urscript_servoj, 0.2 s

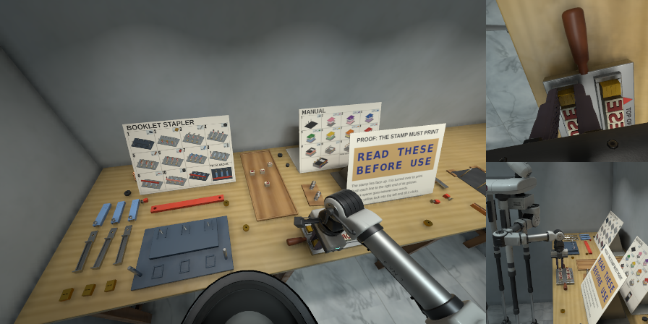R joints 108 85 -96 136 -98 90 -77, 497 -215 837, 0 -1 -100, 97 26 0, 19. Torso joints 622. Base. Camera 252 7 1418, 72 6 -69, 8 -100 0
servoj([1.8859, 1.4819, -1.6692, 2.3692, -1.7096, 1.5656, -1.3409])
rq_move(211)
set_torso([0.622])
set_base([0.000, 0.000, 0.0000])

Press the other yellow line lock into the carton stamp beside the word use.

servoj([1.8858, 1.4807, -1.6722, 2.3676, -1.7115, 1.5639, -1.3419])
rq_move(177)
